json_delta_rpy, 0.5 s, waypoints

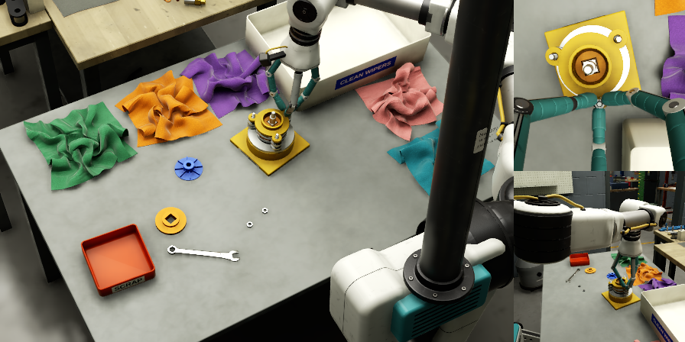R 654 -148 88, -3 9 -100, 88 -47 -7, 7, tips 0 -9 199, 9 5 199, -8 4 199. Base. Camera -283 482 1468, 49 -30 -82, -45 -89 6

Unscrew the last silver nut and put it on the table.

{"arm": {"position": {"x": 0.1, "y": 0.1, "z": 0.6}, "rotation": {"roll": -0.3, "pitch": -4.0, "yaw": 41.9}, "grip": 0.00, "thumb": {"thumb_x": 0.0, "thumb_y": 6.8, "thumb_z": -2.2}, "index": {"index_x": -7.6, "index_y": -5.0, "index_z": -2.8}, "middle": {"middle_x": 11.0, "middle_y": -0.8, "middle_z": -2.9}}, "base": {"forward": 0.3, "left": -0.3, "turn_left": 0.0}}
